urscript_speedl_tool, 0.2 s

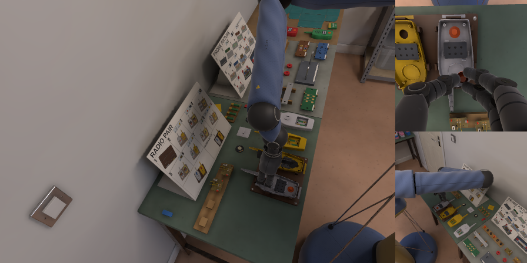R 141 899 458, -1 100 -1, -49 -1 -87, 3, tips 0 -13 176, 15 13 177, -15 12 177. Base. Camera 979, -12 78 62, 99 15 0

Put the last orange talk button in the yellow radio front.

speedl(in_tool([0.135, -0.239, -0.005, -0.02, 0.04, 0.22]), a=5)
rq_move(254)
set_thumb([0.000, 0.000, 0.000])
set_index([0.000, 0.000, 0.000])
set_middle([0.000, 0.000, 0.000])
set_base([0.000, 0.000, 0.00])
